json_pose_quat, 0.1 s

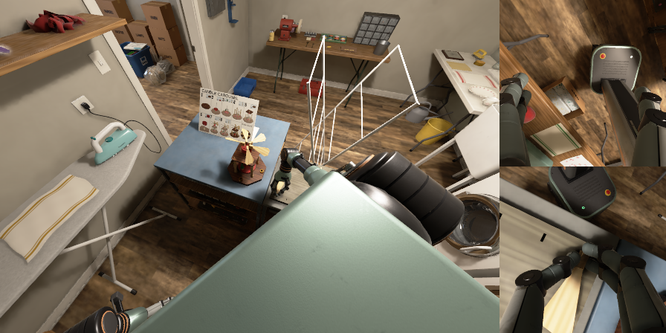R 335 -414 849, -24 40 -88, 52 82 23, 3, tips 0 -11 145, 12 8 146, -12 9 147. L 225 256 1011, 0 4 -100, -3 -100 -4, 126, tips 0 75 145, 12 -74 147, -12 -74 147. Base. Camera 109 -45 1684, 45 -35 -82, -61 -79 0
{"right": {"position": [0.335, -0.414, 0.849], "rotation": [0.174, -0.245, -0.939, -0.169], "gripper": 0.003, "thumb": [0.000, -0.011, 0.145], "index": [0.012, 0.008, 0.146], "middle": [-0.012, 0.009, 0.147]}, "left": {"position": [0.225, 0.256, 1.011], "rotation": [0.021, -1.000, 0.014, -0.002], "gripper": 0.126, "thumb": [0.000, 0.075, 0.145], "index": [0.012, -0.074, 0.147], "middle": [-0.012, -0.074, 0.147]}, "base": [0.000, 0.000, 0.000]}

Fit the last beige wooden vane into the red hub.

{"right": {"position": [0.336, -0.414, 0.848], "gripper": 0.000, "thumb": [0.000, -0.004, 0.143], "index": [0.012, 0.004, 0.145], "middle": [-0.012, 0.003, 0.144]}, "left": {"position": [0.226, 0.255, 1.011]}}
